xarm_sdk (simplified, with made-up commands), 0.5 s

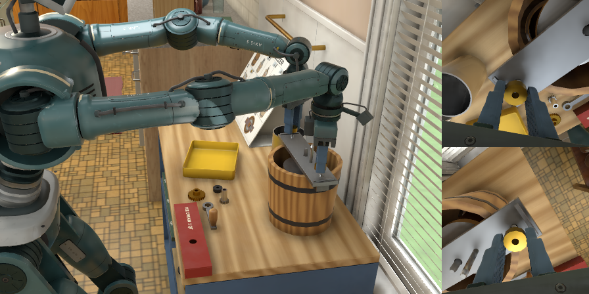R 638 -106 223, 1 0 -100, -33 -94 0, 26. L 636 106 220, 0 0 -100, -78 -63 0, 26. Base. Camera 231 -1048 786, 16 87 -46, 98 -18 1
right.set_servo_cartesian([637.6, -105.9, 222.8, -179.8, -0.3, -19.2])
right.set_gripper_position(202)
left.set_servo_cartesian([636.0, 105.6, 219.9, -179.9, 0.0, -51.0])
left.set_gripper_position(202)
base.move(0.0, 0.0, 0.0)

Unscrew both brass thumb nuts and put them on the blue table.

right.set_servo_cartesian([561.1, -112.0, 210.8, -179.5, -0.1, -13.0])
right.set_gripper_position(1)
left.set_servo_cartesian([619.6, 150.2, 224.7, -180.2, -0.2, -63.5])
left.set_gripper_position(1)
base.move(0.0, 0.1, 0.0)
